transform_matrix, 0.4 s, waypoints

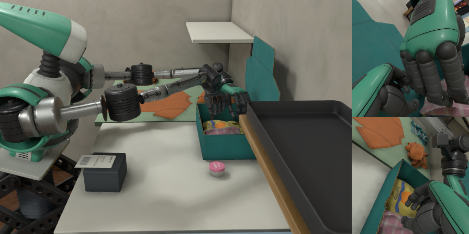R 648 166 916, 13 2 -99, 12 99 3, 20, tips 15 29 125, 21 64 125, 4 65 125, -13 65 122, -28 67 110. L 743 178 913, 16 -41 -90, -48 76 -44, 20, tips 15 -29 124, 21 -64 125, 4 -64 125, -13 -65 121, -28 -67 109. Base. Camera 566 -1029 1418, -5 92 -40, 100 5 0
right matrix: -0.985 0.115 0.130 0.648 0.119 0.993 0.019 0.166 -0.126 0.034 -0.991 0.916; gripper: 0.020; thumb: 0.015 0.029 0.125; index: 0.021 0.064 0.125; middle: 0.004 0.065 0.125; ring: -0.013 0.065 0.122; little: -0.028 0.067 0.110
left matrix: -0.864 -0.476 0.163 0.743 -0.498 0.762 -0.414 0.178 0.073 -0.439 -0.896 0.913; gripper: 0.020; thumb: 0.015 -0.029 0.124; index: 0.021 -0.064 0.125; middle: 0.004 -0.064 0.125; ring: -0.013 -0.065 0.121; little: -0.028 -0.067 0.109
base: 0.000 0.000 0.000

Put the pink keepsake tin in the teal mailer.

right matrix: -0.953 0.284 0.104 0.641 0.286 0.958 0.013 0.133 -0.096 0.042 -0.995 0.964; middle: 0.004 0.065 0.126
left matrix: -0.789 -0.591 0.165 0.724 -0.609 0.719 -0.336 0.193 0.081 -0.366 -0.927 0.963; index: 0.021 -0.065 0.125; ring: -0.013 -0.064 0.121; little: -0.027 -0.067 0.110
